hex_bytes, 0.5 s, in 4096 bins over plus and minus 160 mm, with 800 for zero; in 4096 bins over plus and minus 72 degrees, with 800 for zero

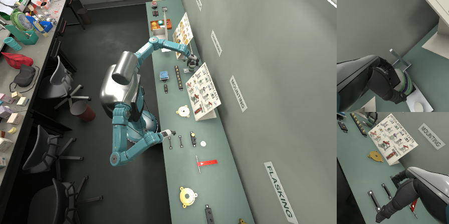R -48 999 288, 0 100 0, 86 0 51, 96, tips 15 -12 123, 21 106 124, 4 106 125. L 207 1080 1068, 0 100 2, -99 0 -13, 72, tips 15 -3 125, 21 -90 125, 4 -90 125. Base. Camera 1168, -3 90 44, 100 3 0

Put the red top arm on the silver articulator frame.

80080080080080080000080080080080080080080080080081A8395B580080080E3F0800800800800800800800800800800800800
